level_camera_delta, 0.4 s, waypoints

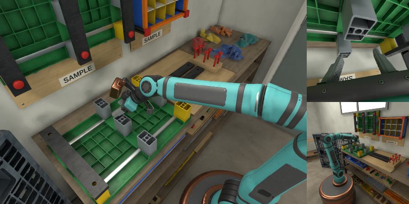R -155 623 595, -70 70 13, -18 0 -98, 69. Camera 788, 0 70 72, 100 -1 0

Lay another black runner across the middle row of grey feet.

R606505617501463500500
